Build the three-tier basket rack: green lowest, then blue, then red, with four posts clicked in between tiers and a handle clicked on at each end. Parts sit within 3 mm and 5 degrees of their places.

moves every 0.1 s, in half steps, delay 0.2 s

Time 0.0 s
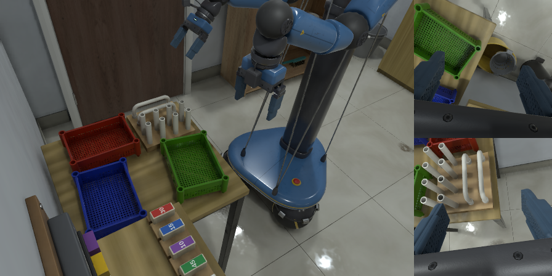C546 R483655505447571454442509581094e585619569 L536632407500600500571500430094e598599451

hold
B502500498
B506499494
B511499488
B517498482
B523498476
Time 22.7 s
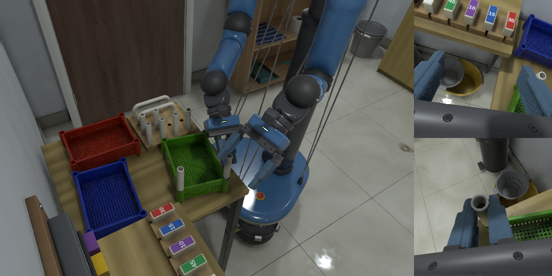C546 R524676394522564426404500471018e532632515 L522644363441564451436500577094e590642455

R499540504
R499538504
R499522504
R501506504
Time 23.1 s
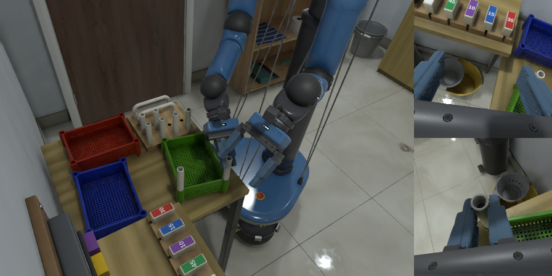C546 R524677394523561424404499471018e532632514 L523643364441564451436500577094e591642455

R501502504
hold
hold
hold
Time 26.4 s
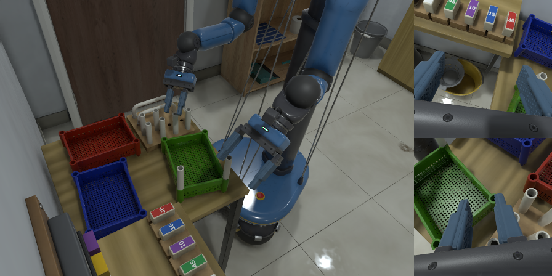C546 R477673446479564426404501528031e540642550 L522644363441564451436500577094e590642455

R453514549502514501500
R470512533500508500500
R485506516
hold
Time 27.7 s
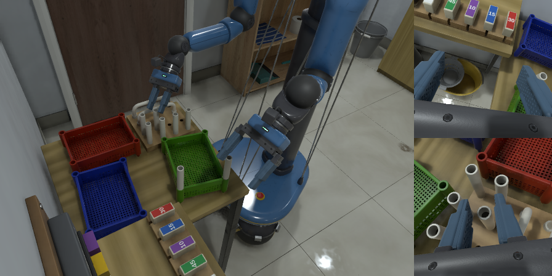C546 R464685455470564429408501539031e540642551 L522644363441564451436500577094e590642455

R502520501
hold
R500500500
hold
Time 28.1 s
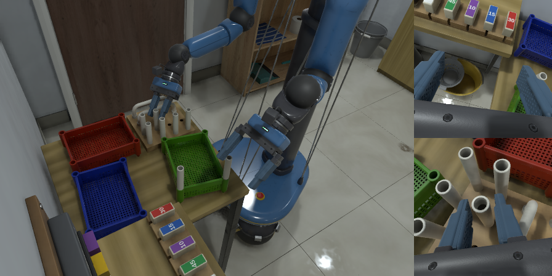C546 R465690455470564430408499539031e540642551 L522644363441564451436500577094e590642455

R499498502500500500469
hold
R500500500
hold
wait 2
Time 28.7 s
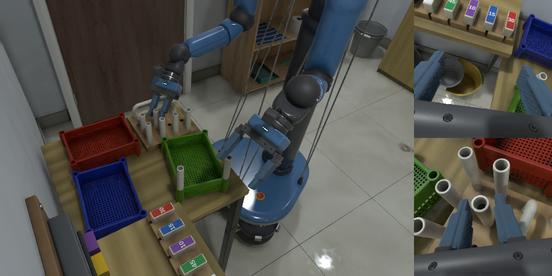C546 R464690455470564430408499539026e540642551 L522644363441564451436500577094e590642455

hold
hold
R500476500
R500452500
R502432501
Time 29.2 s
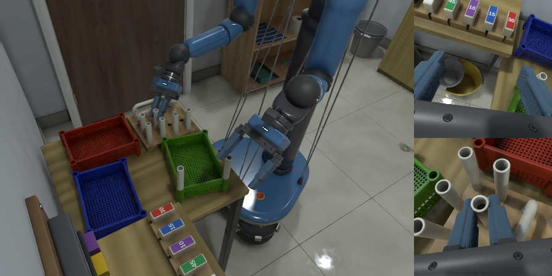C546 R464690455470564430408499539019e540642551 L522644363441564451436500577094e590642455

R502416501500498500500
R504410495
R506414485
R509428467498496499500
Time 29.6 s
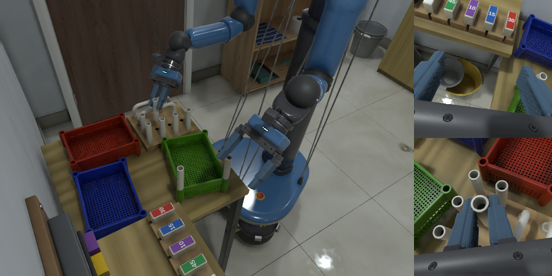C546 R465673455470564430408499538019e540642551 L523644363441564451436500577094e590642455

R514446452498492499500
R519470443501490498500
R524494438501488498500
R528522437500486500500
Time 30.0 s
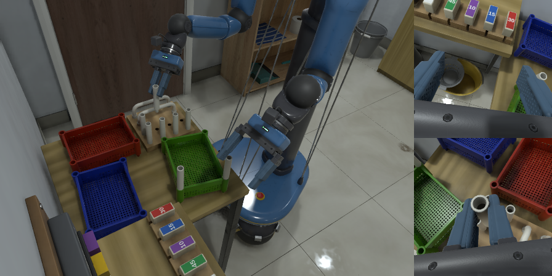C546 R467659447473564428406500535019e535641545 L523644363441564451436500577094e590642455

R529542442499484502500
R521544456498488499500
R513536470498494499500
R504520485500498500500
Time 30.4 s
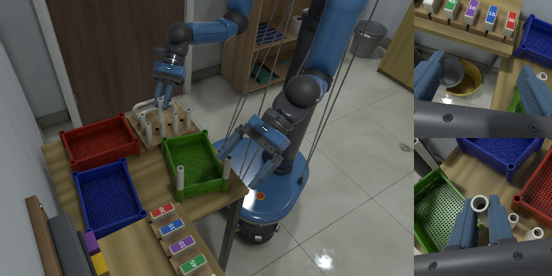C546 R473665433481564426403500525018e532640539 L523644363441564451436500577094e590642455

R501506496
hold
hold
R500514500
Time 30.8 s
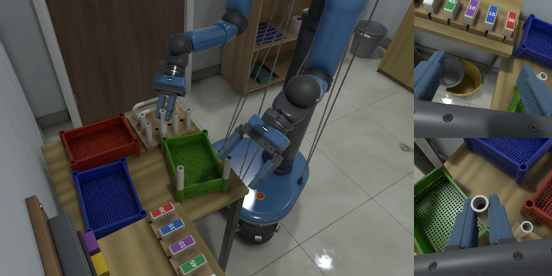C546 R474669431482564425403500523018e531640538 L522644363441564451436500577094e590642455

R500526500
R502526501
R502522501
R500522500
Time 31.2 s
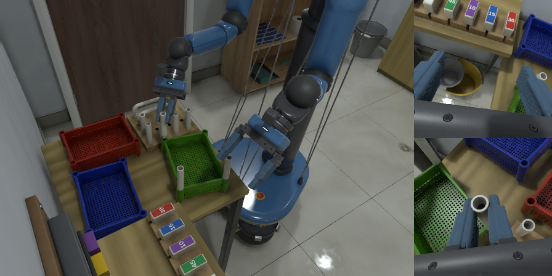C546 R474673431482564426403500523018e532640539 L522644363441564451436500577094e590642455

R499522502
R499530502
R500536500
R503540503
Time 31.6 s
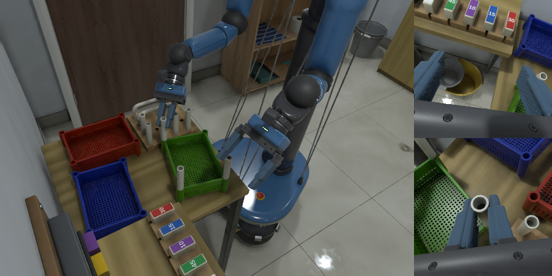C546 R474677430482563425403500523019e532640539 L523644363441564451436500577094e590642455

R501536502504498499500
R499522502
R501506502
R501502502
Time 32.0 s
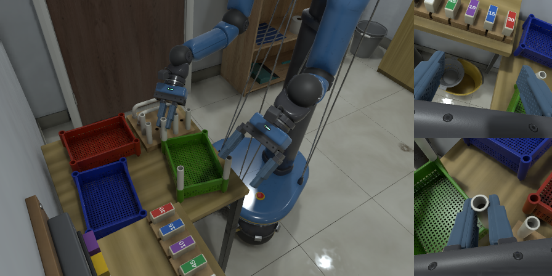C546 R474677430482561423403500523018e532640539 L523644363441564451436500577094e591642455

hold
R501502502504500499500
hold
hold
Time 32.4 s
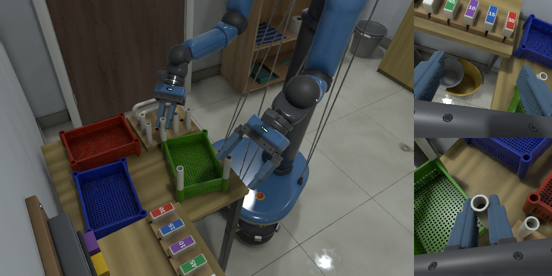C546 R474677430482563424403500523018e532640539 L522644363441564451436500577094e590642455

hold
R500502500504500499513
hold
hold
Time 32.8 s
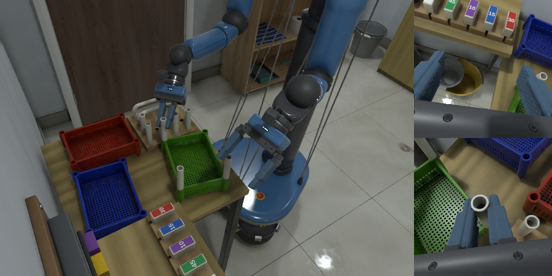C546 R474677431482563425403500523018e532640539 L522644363441564451436500577094e590642455

hold
hold
hold
R504486516
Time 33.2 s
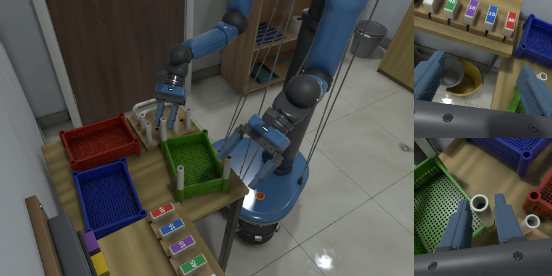C546 R474678431482564425403500523031e532640539 L523644363441564451436500577094e590642455

R508474529
R508476531
R507482527
R516492530
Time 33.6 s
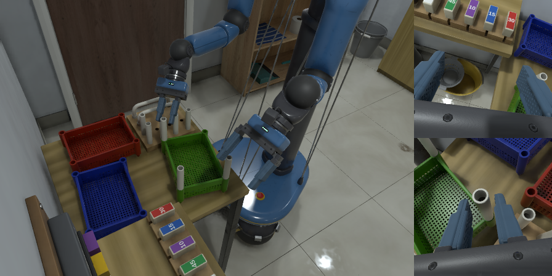C546 R475673435482564426403500523031e534641542 L522644363441564451436500577094e590642455

R527498537502498501500
R541504553504498499500
R550506566506498500500
R550508571506500500500
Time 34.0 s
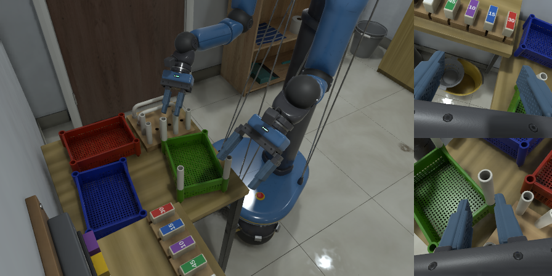C546 R481673444483566427403500522031e540642550 L522644363441564451436500577094e590642455

R547510568505500497500
R536514554504500499500
R525514536
R513508518502500499500
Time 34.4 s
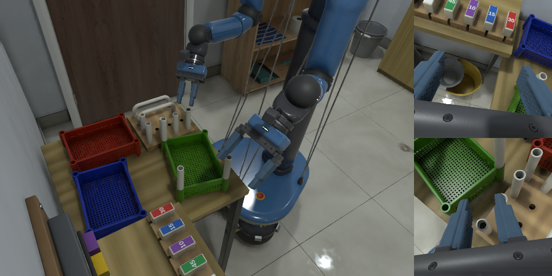C546 R491675458484569429402500522031e548642561 L523644363441564451436500577094e590642455

hold
R498500499500500500500
hold
R501502498
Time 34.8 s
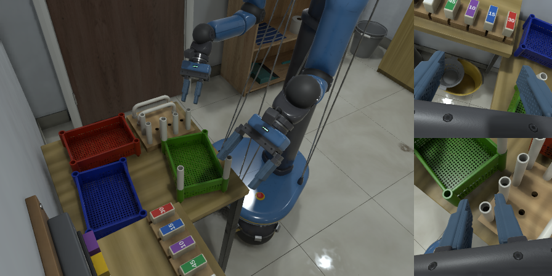C546 R493676461484569430403500522031e552641565 L522644363441564451436500577094e590642455

R498514491
R497530482500502500500
R498542487
R497548495
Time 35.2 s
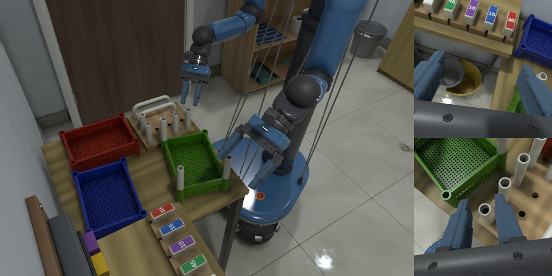C546 R493679459483569430403500523031e550641564 L523644363441564451436500577094e590642455

R500546500
R501538502
R501522502
hold
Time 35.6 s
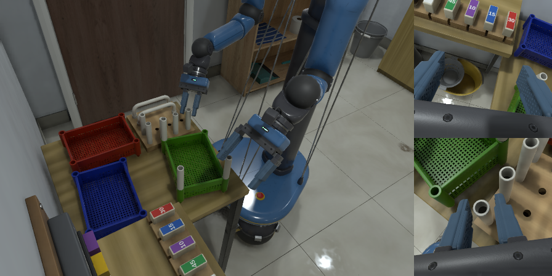C546 R492689458483569430403500523031e550641563 L522644363441564451436500577094e590642455

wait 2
R500498500500500500469
hold
R500500500
hold
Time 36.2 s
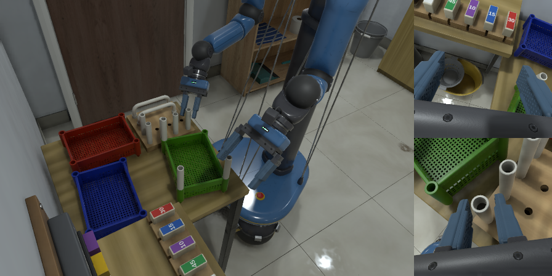C546 R492690458483569430403500523031e550641563 L522644363441564451436500577094e590642455

hold
hold
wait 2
R500480500
R500460500
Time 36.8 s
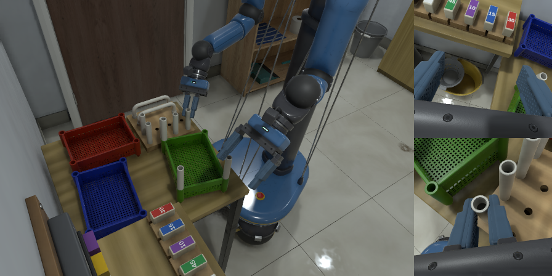C546 R492690458483569430403500523018e550641563 L523644363441564451436500577094e590642455

R505456497500496500500
R511460491500494500500
R523448478500488500500
R536436462500480500500
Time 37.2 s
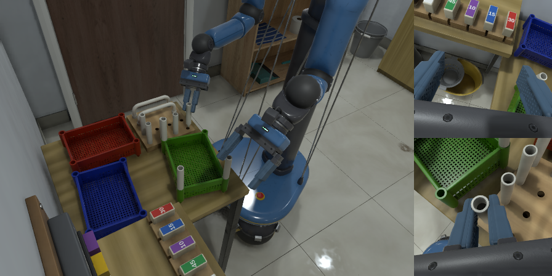C546 R493681458485569430402500521018e550641563 L523644363441564451436500577094e590642455

R545442451500474500500
R551454446499472498500
R545476451499478498500
R534494462500486500500
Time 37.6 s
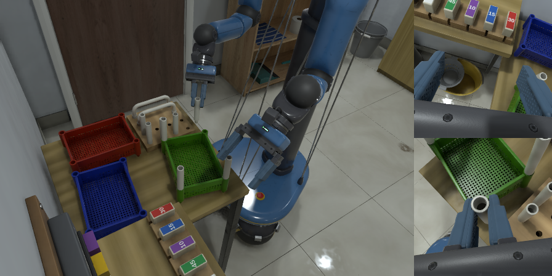C546 R503669448498569428400500503018e545642557 L522644363441564451436500577094e590642455

R518500480
R506500493
hold
R499500502
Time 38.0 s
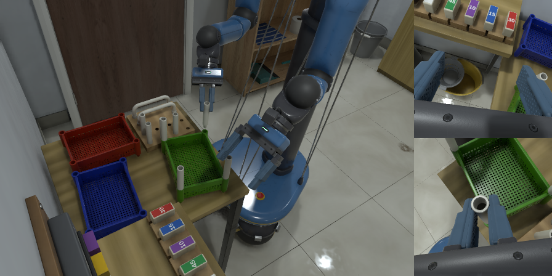C546 R508669442502569428400500497018e543642554 L522644363441564451436500577094e590642455

hold
hold
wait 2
R499500502
hold
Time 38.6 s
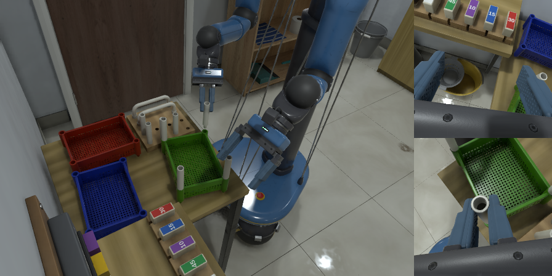C546 R508669442502569428400500497018e543642554 L522644363441564451436500577094e590642455

hold
hold
R501512498498498499500
R501524498
R500526500
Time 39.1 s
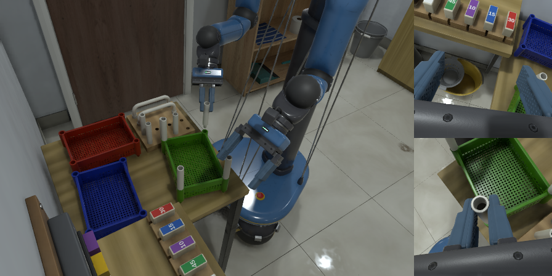C546 R507669442502569428400500497018e543642554 L522644363441564451436500577094e590642455

R499522502
R500520500
R500522500
R500528500
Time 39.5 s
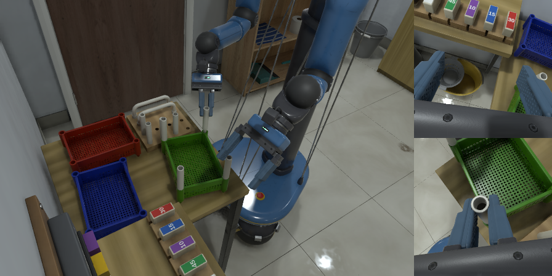C546 R507675442503569427400500496018e544642555 L522644363441564451436500577094e590642455

R500534500
R501536502
R501532502
R501518502
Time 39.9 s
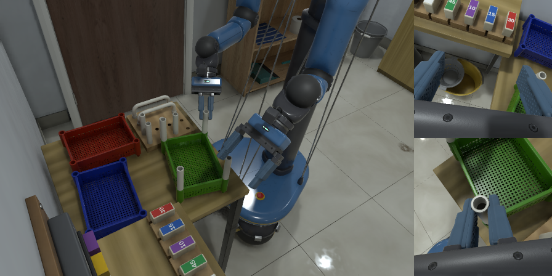C546 R507677442503566425400500496018e544642555 L523644363441564451436500577094e590642455

R501506504
R501502504
hold
hold
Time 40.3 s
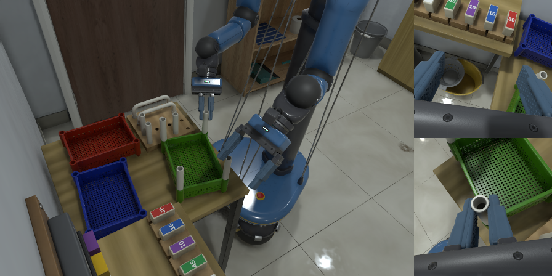C546 R507677442503567426400500496018e544642556 L522644363441564451436500577094e590642455

hold
hold
hold
R500502500502500501513
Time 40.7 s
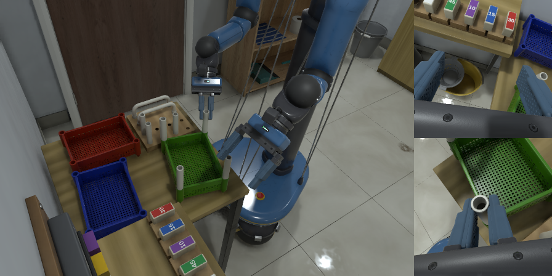C546 R508677442503568427400500496018e544642556 L523644363441564451436500577094e590642455

hold
hold
hold
hold
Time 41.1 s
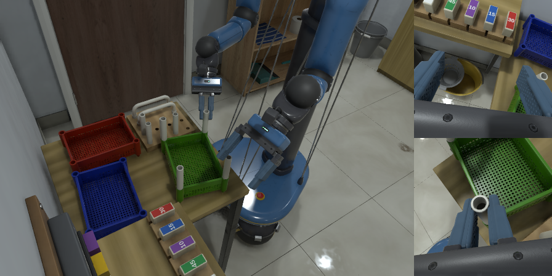C546 R508677442503568427400500496028e544642556 L523644363441564451436500577094e590642455

hold
hold
R500498500
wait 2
R500486515 L476512510490514491460
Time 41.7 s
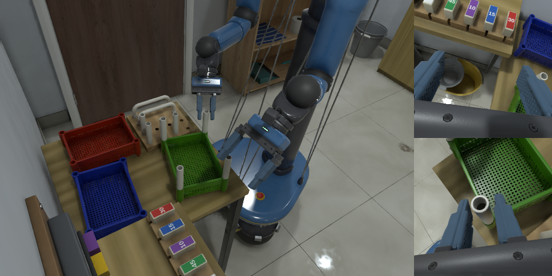C546 R508677442503568427400500496031e544642555 L523644363441564451436500577094e590642455

R498472529 L451524519479530479460
R497474530 L434526527470540473460
R497480526 L427526531465548469500
R488488534500504500500 L427526531465552469460
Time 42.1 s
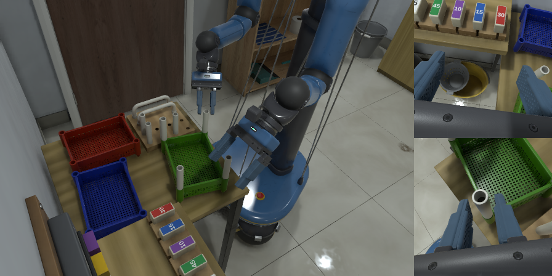C546 R507673447502568427400500496031e546642558 L513648366440565453453519586092e590642455

R478496546498508499500 L432524528465554469460
R467496563496512499500 L436524527463554470468
R459492576496516499500 L436524527462554472500
R458490580496516501500 L436522525462554472500
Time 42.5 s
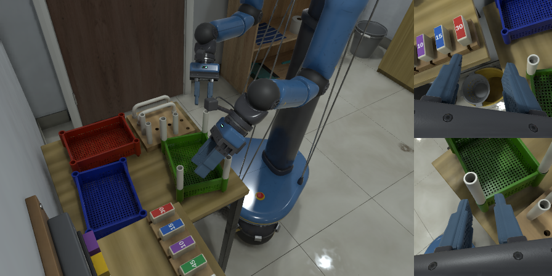C546 R503671457499567426400500502031e551641565 L498654373438567459498550586038e586642452

R461492576496514501500 L438522526462554472500
R468494560496510501500 L439524524462554472500
R476496541498508501500 L441526525462554474500
R488498521 L441526525462554474500
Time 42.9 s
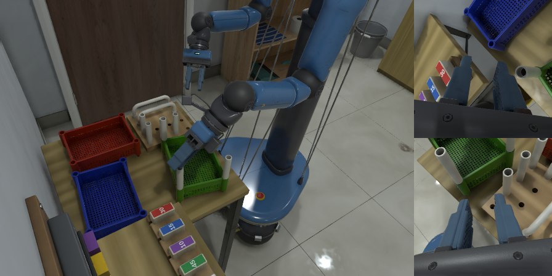C546 R495669474491565424401501512031e561639569 L484659379437569465542568559031e580641448

L439526524460552474500
R500500500 L439528524459552476500
L437528523459554476500
L436526525460552474500
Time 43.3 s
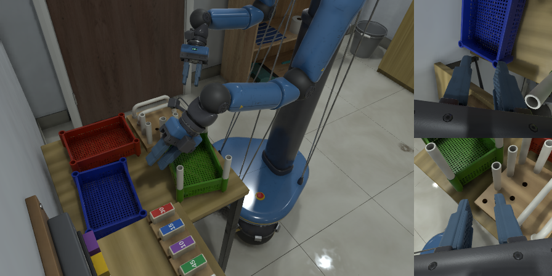C546 R493669476489564424401500514031e563639569 L470666384437571468571569514031e573639446

L436526527460552474500
L434526527457552475500
L432526528457552475500
L428528531459554476500
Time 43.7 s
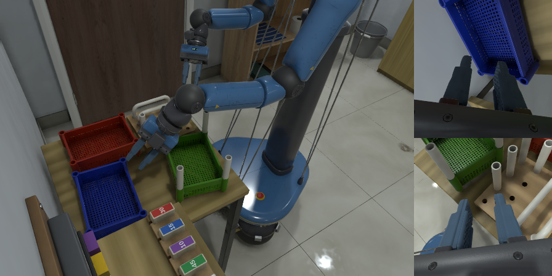C546 R493669476489565424401500514031e563639569 L455672390439574470579549463031e562636443

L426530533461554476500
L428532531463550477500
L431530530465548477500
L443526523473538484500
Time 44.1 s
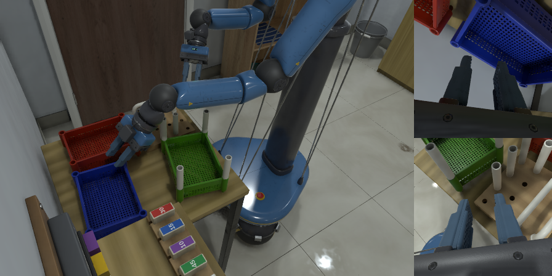C546 R493669476489565424401500514031e563639569 L439679397441576471561518423031e548629442

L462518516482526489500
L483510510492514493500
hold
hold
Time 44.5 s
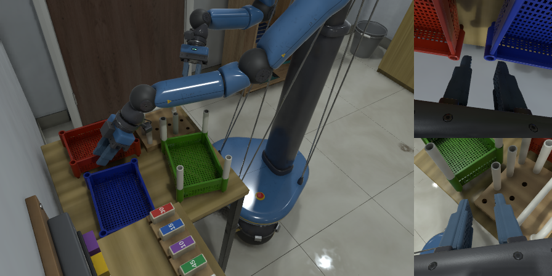C546 R493669476489564424401500514031e563639569 L430684401443577472544500410031e538623441

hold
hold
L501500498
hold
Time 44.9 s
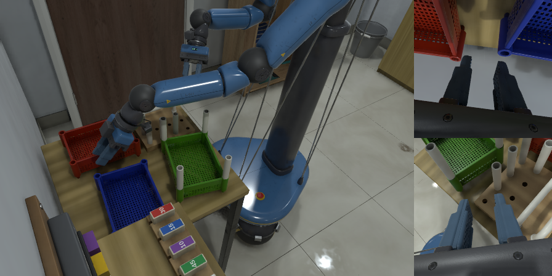C546 R493669476489564424401500514031e563639569 L430684401442577472544500410031e539623441

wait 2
L522500496
L543502494
L557502496
L559498496
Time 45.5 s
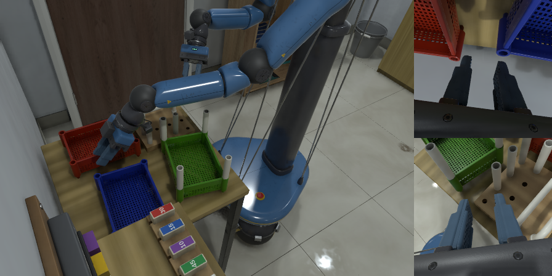C546 R493669476489564424401500514031e563639569 L433684400443577472544500410031e544626442

L552498499
L539496503499502502500
L520498504
hold
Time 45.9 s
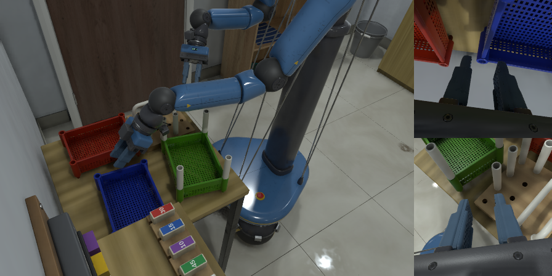C546 R493669476489564424401500514031e563639569 L445683400442577472544501410031e555633444

hold
hold
hold
hold
